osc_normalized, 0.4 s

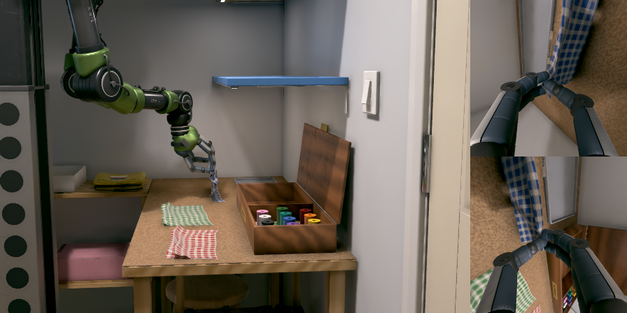R 441 113 110, 69 1 -72, 72 0 69, 0, tips 0 -11 143, 12 -2 145, -12 -1 144. L 440 302 109, 70 0 -72, -72 0 -70, 0, tips 0 1 144, 12 -8 147, -12 -10 144. Base. Camera 364 -1769 410, 8 99 -14, 100 -8 -1

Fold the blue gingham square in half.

[0.079, -0.002, 0.022, -0.009, -0.045, -0.001, 1.00, 0.000, 0.000, 0.000, 0.000, 0.000, 0.000, 0.000, 0.000, 0.000, 0.077, -0.002, 0.019, -0.006, -0.048, 0.000, 1.00, 0.000, 0.000, 0.000, 0.000, 0.000, 0.000, 0.000, 0.000, 0.000, 0.000, 0.000, 0.000]
